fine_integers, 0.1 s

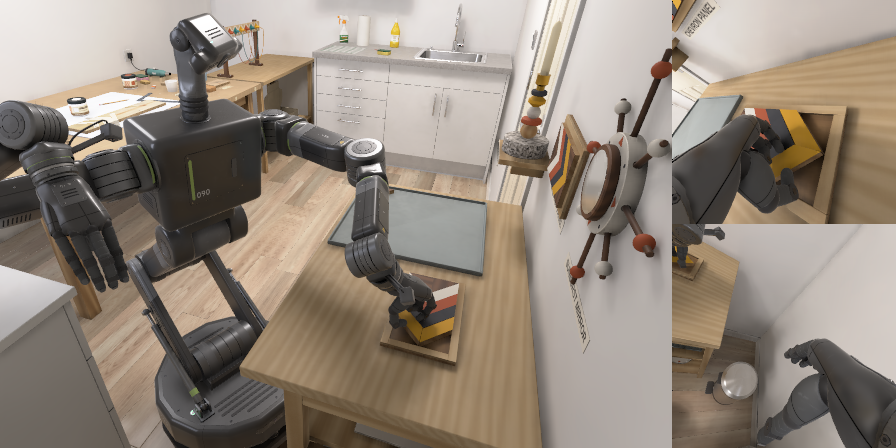R 333 -341 257, 0 0 -100, 100 0 0, 96, tips 15 -12 123, 21 106 124, 4 106 125, -13 107 122, -28 104 102. L 634 112 21, 3 -2 -100, -34 -94 1, 13, tips 17 -27 107, 17 -65 108, 7 -45 63, -10 -42 56, -22 -42 51. Base. Camera 964 -464 663, -59 61 -53, 71 71 2
33305,-34114,25734,-22203,-22204,19,9600,1496,-1204,12306,2111,10565,12424,395,10632,12533,-1254,10668,12163,-2814,10435,10223,63351,11227,2066,30843,-5319,524,1326,1683,-2704,10680,1749,-6547,10805,670,-4513,6271,-995,-4250,5601,-2173,-4176,5091,0,0,0

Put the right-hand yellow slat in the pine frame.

33299,-34125,25732,-22203,-22204,25,9600,1492,-1200,12307,2112,10562,12425,393,10631,12533,-1256,10666,12164,-2816,10434,10224,63302,11277,1952,30839,-5321,521,1015,1683,-2804,10580,1749,-6347,10705,672,-4516,6263,-1005,-4270,5567,-2133,-4178,5094,-10,-24,0
